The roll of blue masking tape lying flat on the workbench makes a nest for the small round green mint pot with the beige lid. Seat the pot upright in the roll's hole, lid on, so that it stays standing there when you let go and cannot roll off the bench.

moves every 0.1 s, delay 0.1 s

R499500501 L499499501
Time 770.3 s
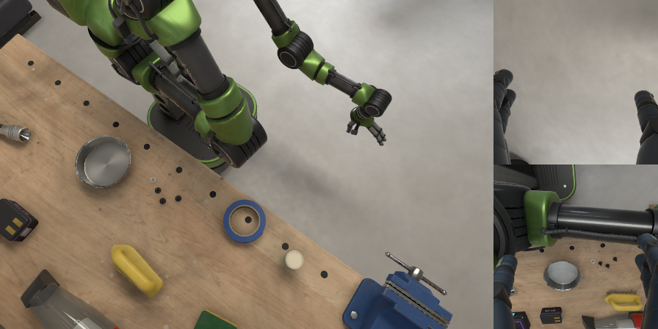C573 R450642357500600500581500442126t500425646i512574647m488574647e492662320 L621807380539588472429548551126t500575645i512426647m488426647e541744437

R499497501 L500497500
R499492501e501495500 L500491500e501491499
R499484501e501486500 L500483500e501482499
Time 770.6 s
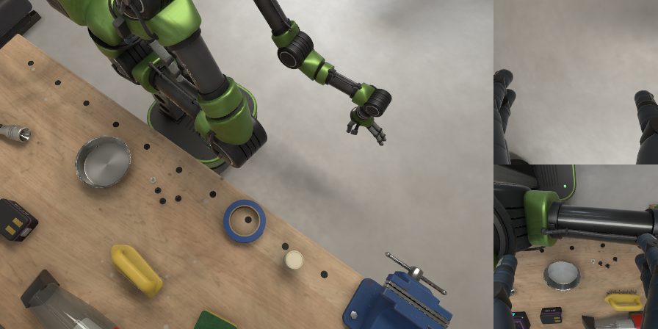C573 R450642357500600500581500442126t500425646i512574647m488574647e492662320 L621807380539588472429548551126t500575645i512426647m488426647e541744437

R499475501e501477500 L499474500e501475499
R499467501e500470501 L499466501e501471499
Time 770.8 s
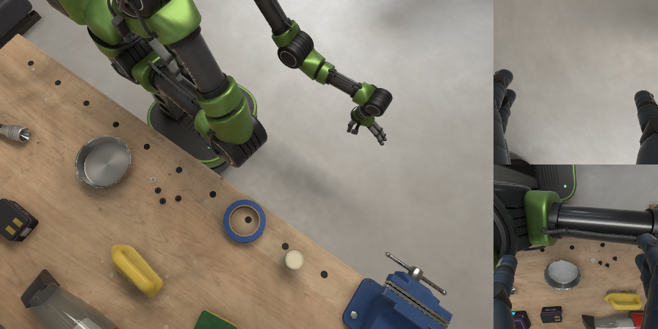C573 R450640357500600500581500442126t500425646i512574647m488574647e492660320 L621805380539588472429548551126t500575645i512426647m488426647e541743437

R499465501e500468501 L499465501e501470500
R499467501e500469501 L499466501e501469499
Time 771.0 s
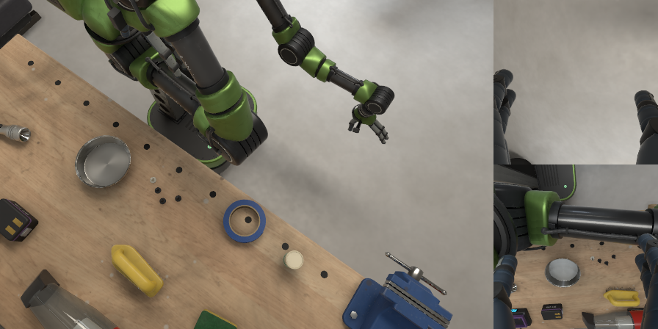C573 R450635357500600500581500442126t500425646i512574647m488574647e492656320 L621801380539588472429548551126t500575645i512426647m488426647e541739437

R499468501e501470501 L499468501e501469499
R499470501e501472500 L499470501e501469499
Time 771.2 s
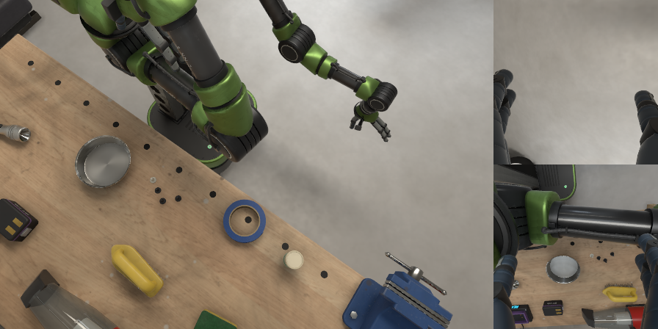C573 R450630357500600500581500442126t500425646i512574647m488574647e492651320 L621795380539588472429548551126t500575645i512426647m488426647e541734437

R499470501e501472500 L500470501e501469499
R499472501e501474500 L500471501e502469499
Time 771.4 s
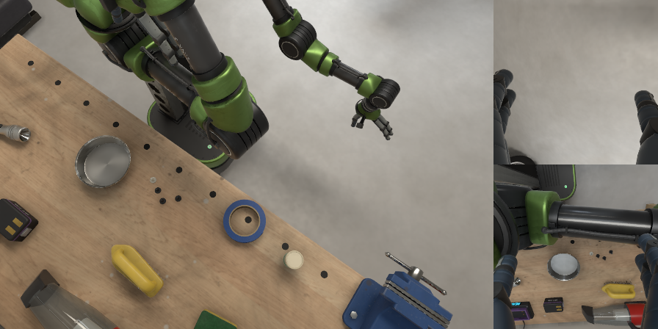C573 R450625357500600500581500442126t500425646i512574647m488574647e492646320 L621791380539588472429548551126t500575645i512426647m488426647e541730437

R499472501e501474500 L500471500e502469499
R499472501e501474500 L499471500e501470499
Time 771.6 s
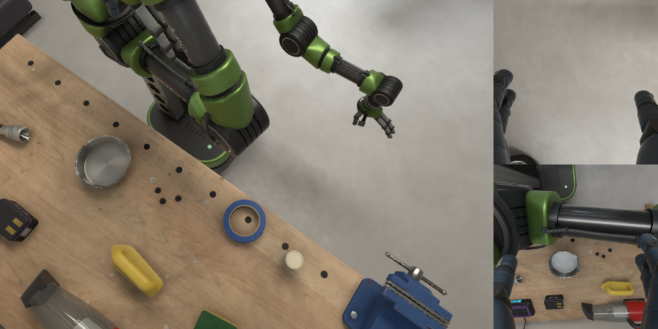C573 R450621357500600500581500442126t500425646i512574647m488574647e492641320 L621786380539588472429548551126t500575645i512426647m488426647e541725437

R499474501e501477500 L499474500e501470499
R499480501e501482500 L499480501e501473499
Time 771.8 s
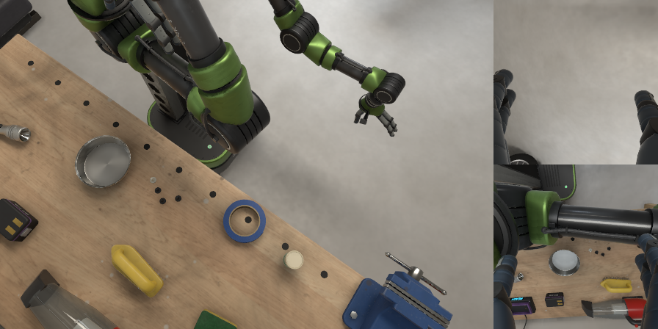C573 R450617357500600500581500442126t500425646i512574647m488574647e492637320 L621782380539588472429548551126t500575645i512426647m488426647e541721437

hold
hold
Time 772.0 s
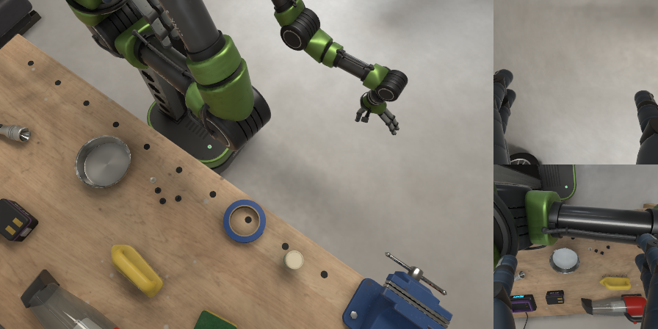C573 R450613357500600500581500442126t500425646i512574647m488574647e492633320 L621778380539588472429548551126t500575645i512426647m488426647e541717437

hold
hold
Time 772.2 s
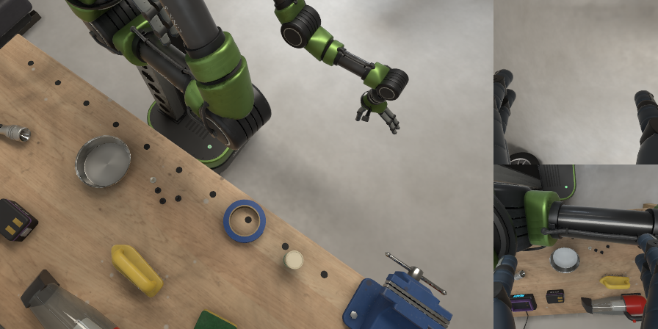C573 R450612357500600500581500442126t500425646i512574647m488574647e492632320 L621777380539588472429548551126t500575645i512426647m488426647e541715437

hold
hold
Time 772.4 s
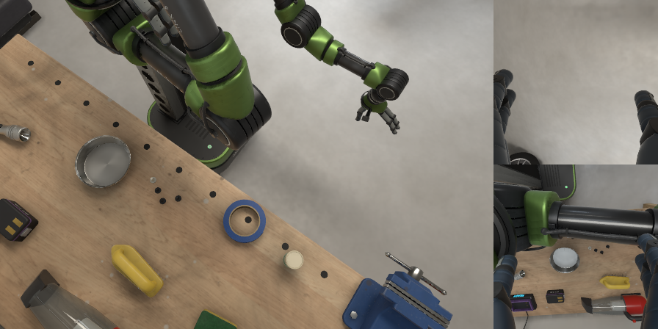C573 R450612357500600500581500442126t500425646i512574647m488574647e492632320 L621777380539588472429548551126t500575645i512426647m488426647e541714437

hold
R500501496501497502500t500506500i500494500m500494500
R502502490501493505500t500512500i500488500m500488500
